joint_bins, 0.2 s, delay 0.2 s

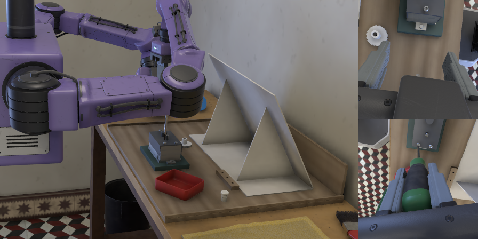R joints 92 4 111 88 -31 -145 -150, 420 68 1057, -1 0 -100, 92 38 -1, 30. L joints 119 80 56 116 -34 -77 -43, 434 245 938, -1 -58 -82, -100 1 1, 78. Torso joints 711. Base. Camera 29 -1315 1486, 28 90 -34, 96 -27 7

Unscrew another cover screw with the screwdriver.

145 133 110 130 128 156 195 0 128 128 128 129 127 128 128 213 128 128 128 128
